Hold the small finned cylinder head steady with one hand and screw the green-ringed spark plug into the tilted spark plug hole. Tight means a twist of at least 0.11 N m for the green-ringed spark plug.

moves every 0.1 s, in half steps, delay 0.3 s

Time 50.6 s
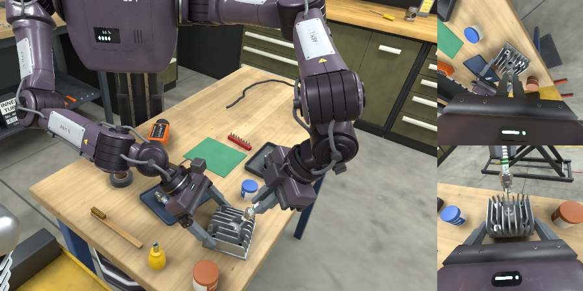C537 R512641360571567478470500405099e397604415 L528618355459590513520523405011e545538419

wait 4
L496504505
L494510506e495498496
L491516508e495500496
L487520510e499504498
L486526508e499502498
L486526508
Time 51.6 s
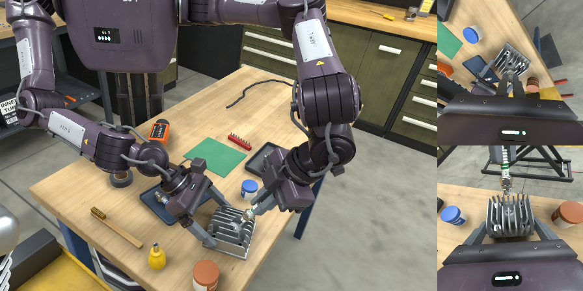C537 R512641360571567478470500405099e397604415 L527619355459590513520523405011e545538419

L488522507
L490518506
L490512506
L491510505
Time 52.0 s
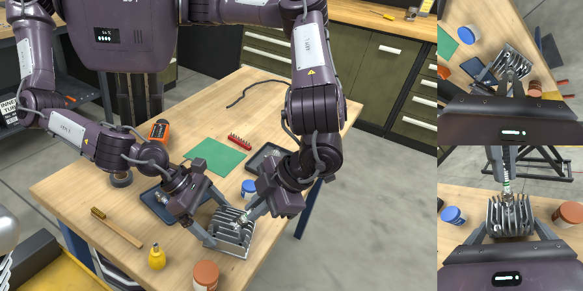C537 R512641360571567478470500405099e397604415 L525626356459591513520523405011e547539420

L493508504
L493504504
L496502505
L496500505
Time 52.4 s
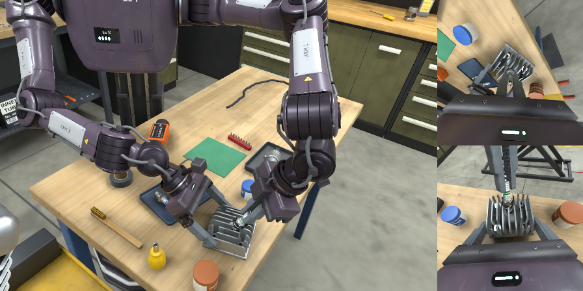C537 R512641360570567478470500405099e397604415 L524629356459590513520523405011e547541421

hold
hold
L496500505482540506500
L496500505464582510500
L496500505459596513500
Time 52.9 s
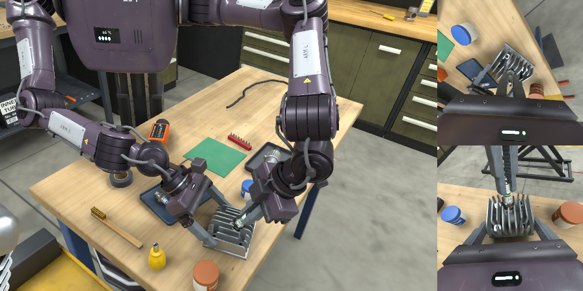C537 R512641360571567478470500405099e397604415 L523629357459591513521522405011e548541421

L496500505457596514500e488494491
L496500505457596514500e497502495
L496500505457596514500e493506492
L496500505457598514500e496506493
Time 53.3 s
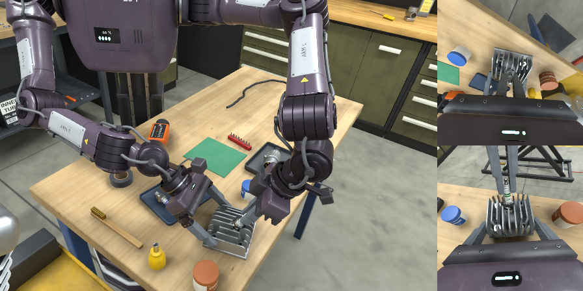C537 R512641360571567478470500405099e397604415 L523629357460591513464497407011e547538421

L496500505457598514500
L496500505457596514500e494502494
L496500505457596514500e497506495
L498500504457596514500
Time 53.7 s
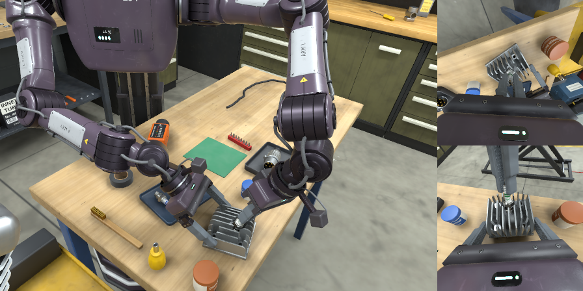C537 R512641360570568478470500405099e397604415 L523629357460591513414467460011e547538421

L498500504457596514500e493502492
L498500504457596514500e496510493
L498500504457596514500e493510492
L498500504457596514500
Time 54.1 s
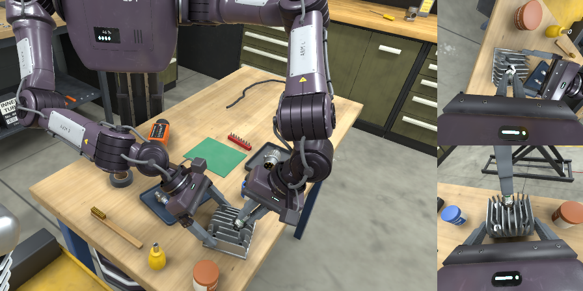C537 R512641360570568478470500405099e397604415 L523629357460591513414458528011e547537421

L498500504460590512500
L498500504475556508500
hold
hold
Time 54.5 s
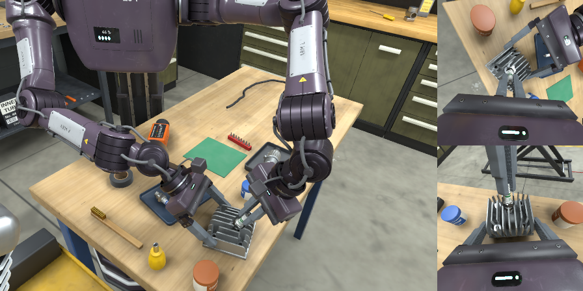C537 R512641360570568478470500405099e397604415 L523629357460591513471474592011e546536421

hold
L498500504500500500514
L498500504500500500506
hold
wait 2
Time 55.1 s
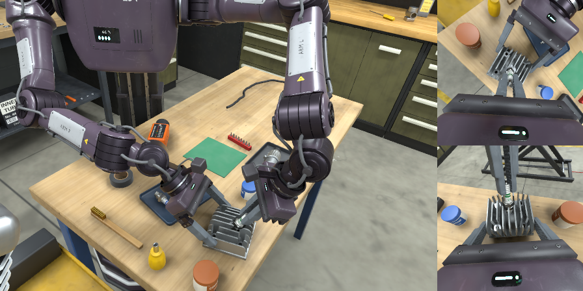C537 R512641360570568478470500405099e397604415 L523629357459591513487481597011e546536421

hold
L497498502510478497500
L497498502527438491500
L498498504538412486500
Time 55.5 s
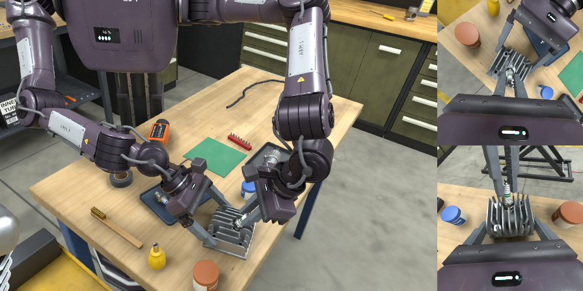C537 R512641360570568478470500405099e397604415 L523630357459591513487481597017e546536421

L499498503543406486500
L499498503543404486500
L497498502543404486500
L498498504543404486500e498516492
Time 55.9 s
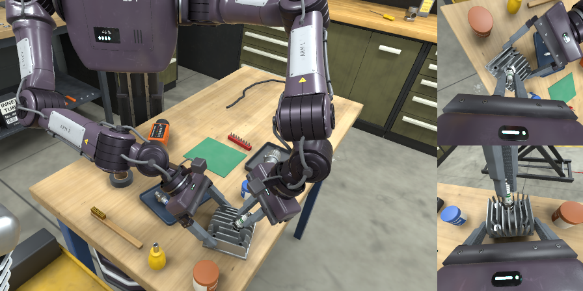C537 R512641360571567478470500405099e397604415 L523630357460591513443464574017e547540421

L496498505543404486500e496506493
L498498504543404486500e496498493
L498498504543404486500
L497498502543404486500e492504491
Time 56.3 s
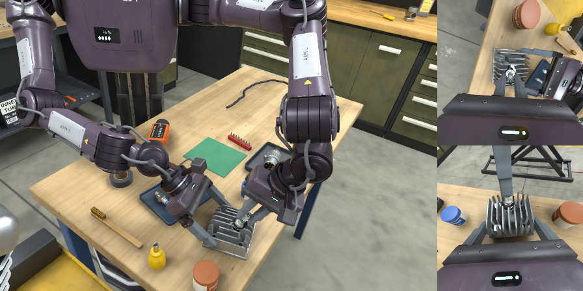C537 R512641360571567478470500405099e397604415 L523630357460591513409459503017e548542421

L498498504543404486500e493498492
L497496502541404487500e492498495
L498498504543404486500e493500492
L498498504543404486500
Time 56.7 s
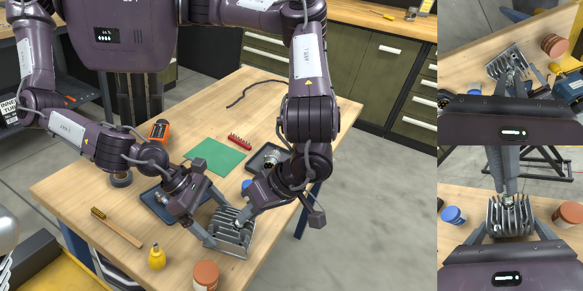C537 R512641360571567478470500405099e397604415 L523630357459590513426476438017e547543420

L497498502543404486500e495506491
L499500505543404486500e491494493
L498496504543404486500
L498498504543406486500e492502491
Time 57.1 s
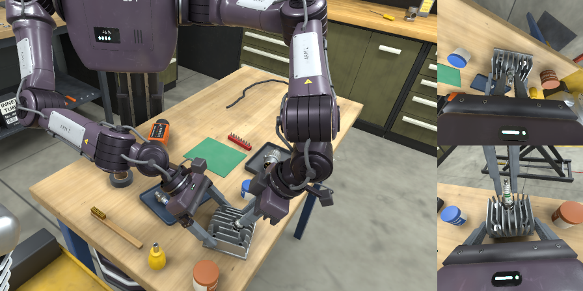C537 R512641360571567478470500405099e397604415 L523630357459590513496512401017e548543421

L498498504543404486500e490498492
L497496502543404486500
L497498502541404487500e491504493
L498500504543404486500e493494492
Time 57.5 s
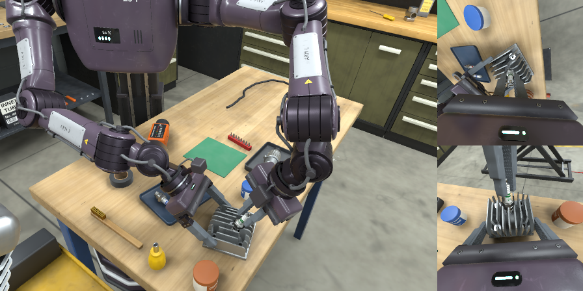C537 R512641360571567478470500405099e397604415 L523630357460591513563538432017e548542421

L498496504543404486500
L498496504543404486500e495506491
L498500504543404486500
L497498502533426490500e495502491
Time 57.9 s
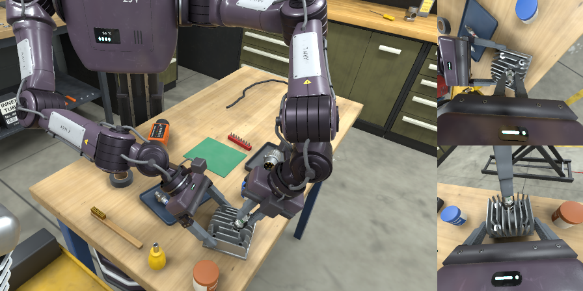C537 R512641360571567478470500405099e397604415 L523629357460591513592540505017e548542421

L498500504516464495500
hold
hold
L498498504498502501483
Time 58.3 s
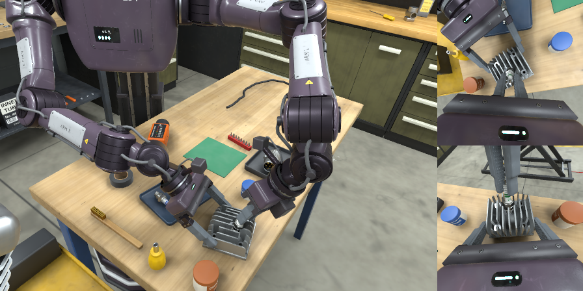C537 R512641360571567478470500405099e397604415 L523630357460591513574524563017e547543420

hold
L498498504500500500500
hold
hold
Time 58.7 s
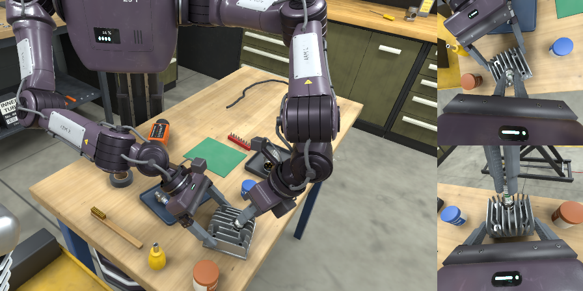C537 R512641360570567478470500405099e397605415 L523630357459590513572523566017e548543421

hold
L498498504489522502500
L498498504474560506500
L498498504462588511500
L498498504459596513500
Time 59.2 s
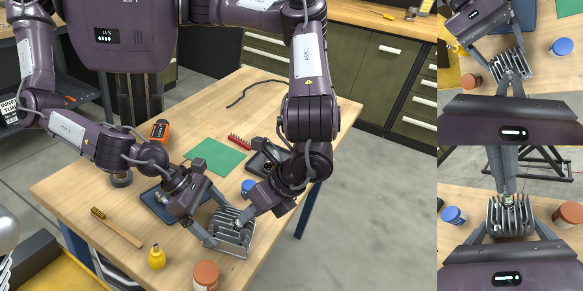C537 R512641360571567478470500405099e397604415 L523630357459590513573524564011e548542421

L498498504457596514500
L498498504457596514500
L498498504456596512500e491494493
L498498504456596512500e494502494
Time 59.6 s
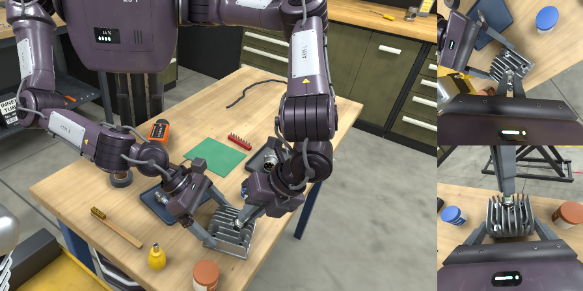C537 R512641360571567478470500405099e397604415 L523630357459591513591541500011e547539421

L497498502457596514500e492506491
L497498502457596514500
L496498505457596514500e493506492
L496498505457596514500
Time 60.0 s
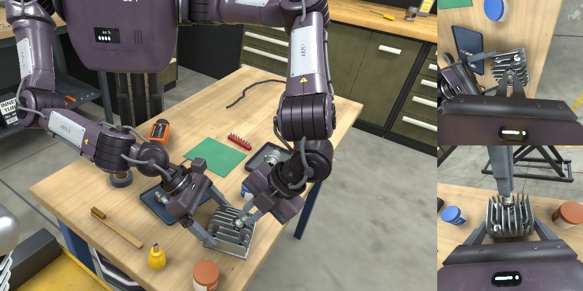C537 R512641360571567478470500405099e397604415 L523630357460591513566538435011e547538421

L498498504457596514500e490502492
L496498505457596514500e490504492
L496498505457596514500e497506495
L496498505457596514500
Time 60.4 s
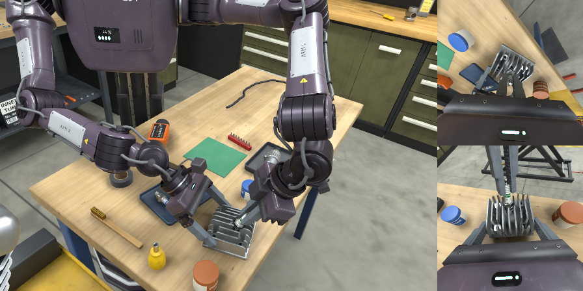C537 R512641360571567478470500405099e397604415 L523630357460591513490510401011e547538421

L498498504457596514500e493502492
L498498504457596514500e493506492
L498498504459594513500e492510491
L498498504457596514500
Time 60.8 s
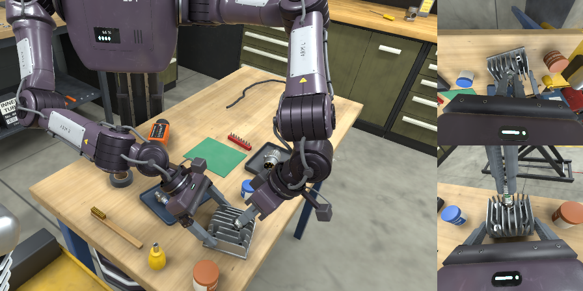C537 R512641360571567478470500405099e397604415 L523630357460591513428477435011e547538421

L498498504457596514500e490502492
L498498504457596514500e493506492
L498498504457596514500e493508492
L498498504457596514500
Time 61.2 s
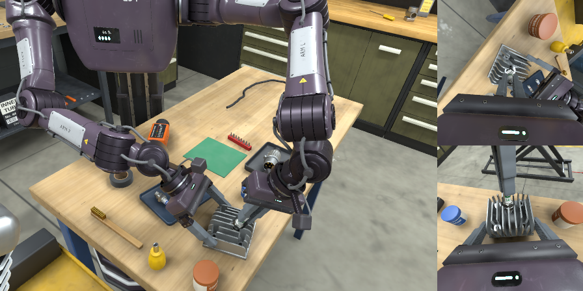C537 R512641360571567478470500405099e397604415 L523630357460591513409458509011e547538421

L498498504457596514500e493502492
L498498504456596512500
L498498504467574510514
L498498504484536505506
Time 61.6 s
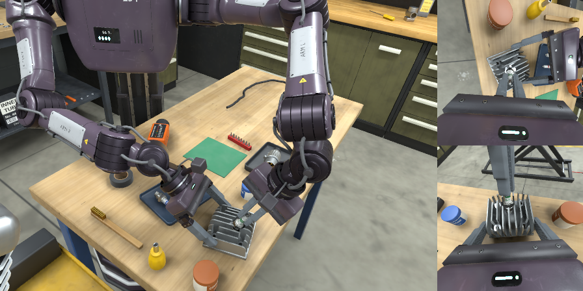C537 R512641360571567478470500405099e397604415 L523630357460591513446465577011e547538421

hold
hold
hold
hold
